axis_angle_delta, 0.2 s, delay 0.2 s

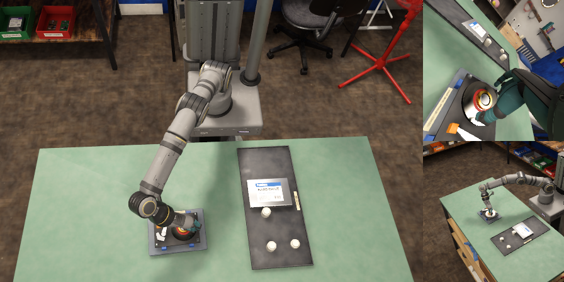R 568 -119 58, 1 4 -100, 24 97 4, 44, tips 13 -2 103, 12 73 99, 5 37 62. Base. Camera 899 -90 1190, -50 5 -87, 5 100 3

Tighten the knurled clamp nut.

position: -0.3 -0.8 0.2; rotation: -0.98 0.19 0.07 2.3; gripper: 3.5; thumb: 0.0 0.4 -0.5; index: 0.0 -0.6 -0.8; middle: 0.0 -0.1 0.0
base: 0.0 0.0 0.0
